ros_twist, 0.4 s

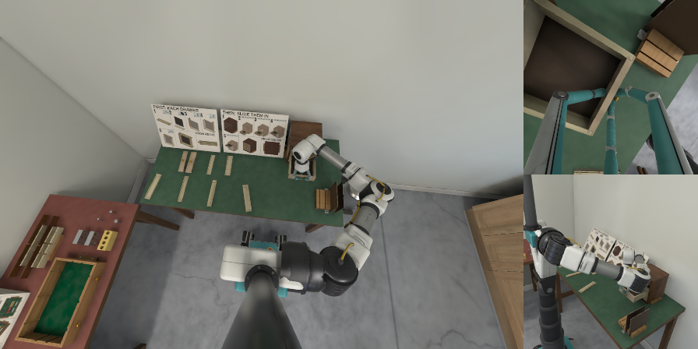R 503 -184 107, -6 -16 -98, -100 2 5, 7, tips 0 -15 198, 8 3 197, -4 3 199. Base. Camera 37 -2 1181, 39 5 -92, 12 -99 0

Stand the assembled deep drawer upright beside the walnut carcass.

twist: {linear: {x: 0.093, y: -0.003, z: 0.000}, angular: {x: 0.00, y: 0.00, z: 0.00}}
gripper: {position: 0.057}
thumb: {thumb_x: 0.000, thumb_y: 0.000, thumb_z: 0.000}
index: {index_x: 0.003, index_y: 0.001, index_z: 0.000}
middle: {middle_x: 0.000, middle_y: 0.000, middle_z: 0.000}
cmd_vel: {linear: {x: 0.000, y: 0.000}, angular: {z: 0.000}}
